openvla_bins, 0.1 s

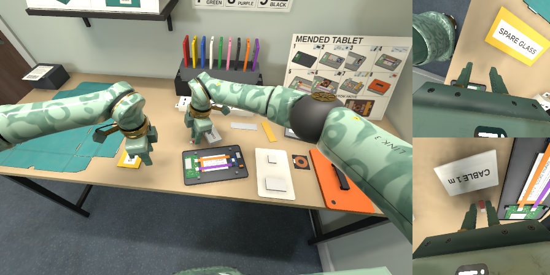R -39 2 654, -15 66 74, 39 72 -57, 22. L -177 55 549, 1 61 79, -14 -78 61, 40. Base. Head -4 52. Camera 535, 0 -62 -78

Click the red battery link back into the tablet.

128 129 129 128 128 128 51 128 128 128 128 128 128 92 128 128 128 128 128
